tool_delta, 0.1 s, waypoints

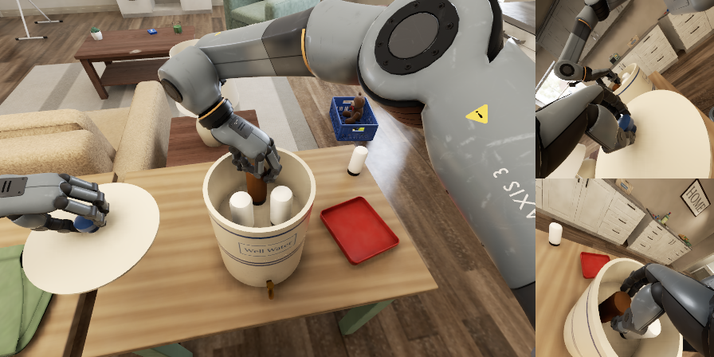R -28 405 378, 0 100 0, 93 0 -36, 49, tips 17 14 124, 27 80 125, 6 80 125, -13 40 66. L -314 389 237, 26 95 17, -91 30 -28, 25, tips 17 -26 123, 25 -67 125, 6 -67 124, -14 -62 121. Camera 679, 0 76 66, 100 0 0

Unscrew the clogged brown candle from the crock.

R500501500500500554501t500500500i500500500m500500500r500501499 L500499498499500500486t503475492i498521492m500511496r500500500
